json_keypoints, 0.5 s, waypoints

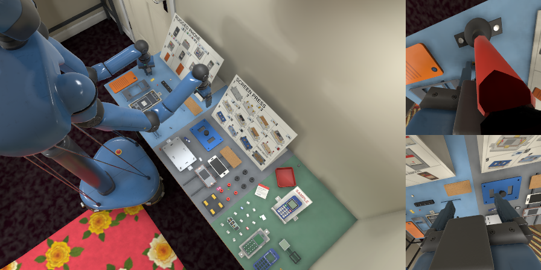R 604 -215 178, 4 0 -100, 0 -100 0, 94. L 518 203 15, -1 0 -100, 88 -48 -1, 14. Base. Camera 147 -804 1407, 25 32 -92, 79 -61 0
{"right": {"points": [599.2, -215.3, 297.9, 603.8, -158.2, 178.0, 603.7, -272.2, 177.9]}, "left": {"points": [519.2, 203.3, 135.4, 533.3, 195.1, 15.3, 503.6, 211.6, 15.5]}, "base": [0.0, 0.0, 0.000]}

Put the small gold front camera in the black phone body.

{"right": {"points": [599.3, -215.3, 297.8, 603.9, -158.2, 177.9, 603.8, -272.2, 177.8]}, "left": {"points": [519.7, 203.4, 133.5, 534.1, 195.3, 13.5, 504.3, 211.7, 13.6]}, "base": [0.0, -0.1, 0.000]}
